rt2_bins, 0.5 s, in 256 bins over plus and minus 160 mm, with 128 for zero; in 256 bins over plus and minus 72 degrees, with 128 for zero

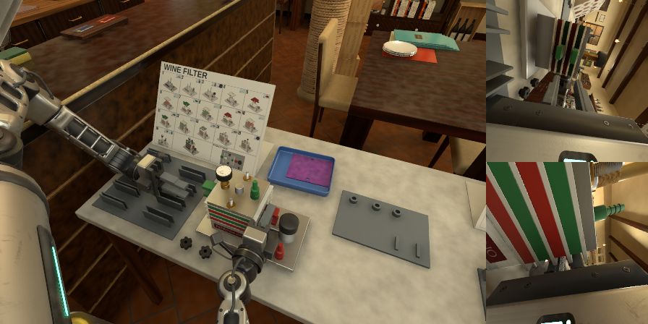R 473 118 98, 86 51 0, 1 -1 100, 11. L 322 296 113, 50 -86 -12, 6 -10 99, 28. Base. Camera 192 -179 662, 40 59 -70, 82 -57 -1

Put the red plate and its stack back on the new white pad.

0 124 125 127 126 127 128 205 127 122 128 130 130 129 158 128 128 128
